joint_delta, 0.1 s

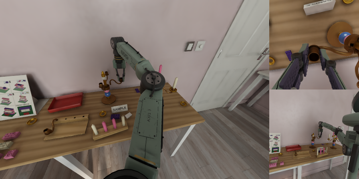R joints 33 108 -82 54 100 -107 -146, 858 -52 218, 0 0 -100, 18 98 0, 23. Torso joints 576. Base. Camera 241 -19 561, 78 -18 -59, -22 -98 0

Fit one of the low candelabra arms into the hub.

R499500500500500500501490 B500500500
